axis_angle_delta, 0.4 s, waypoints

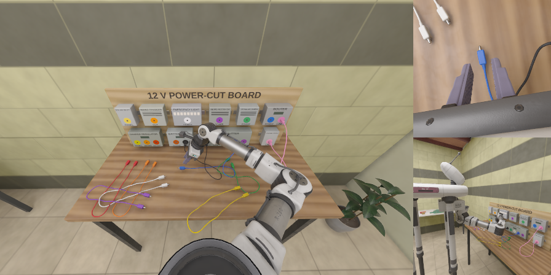R 729 141 880, -2 51 -86, 100 6 1, 27. Base. Camera 255 5 1441, 76 4 -65, 6 -100 0

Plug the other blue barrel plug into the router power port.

position: -0.5 1.9 -5.0
base: 0.0 0.0 0.0
